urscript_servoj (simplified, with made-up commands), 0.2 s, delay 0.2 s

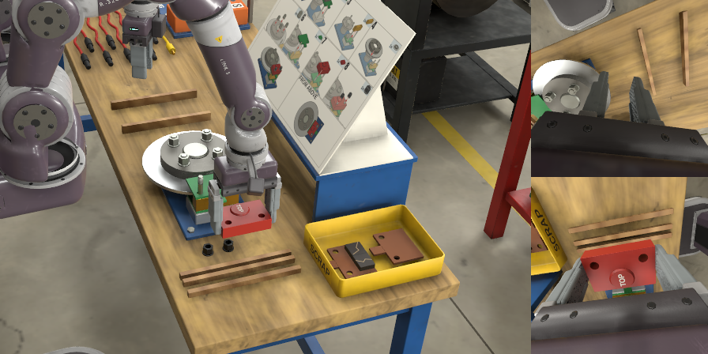R joints 12 11 46 100 -2 22 -99, 373 -260 123, 0 -1 -100, -100 4 0, 88. L joints -3 -1 37 117 0 27 -30, 332 175 190, 0 0 -100, 54 84 0, 31. Torso joints 751. Base. Camera -112 -1325 1070, 35 72 -59, 91 -40 6
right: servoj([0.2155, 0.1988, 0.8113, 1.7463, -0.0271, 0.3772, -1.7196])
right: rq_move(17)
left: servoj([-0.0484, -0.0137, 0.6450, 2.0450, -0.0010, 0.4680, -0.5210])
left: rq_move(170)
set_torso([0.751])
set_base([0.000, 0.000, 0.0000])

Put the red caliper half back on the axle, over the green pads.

right: servoj([-0.0717, 0.1235, 0.7596, 1.7904, 0.0000, 0.4644, -1.4578])
right: rq_move(44)
left: servoj([-0.0472, -0.0134, 0.6455, 2.0449, 0.0019, 0.4668, -0.5248])
set_base([0.000, 0.000, -0.0001])
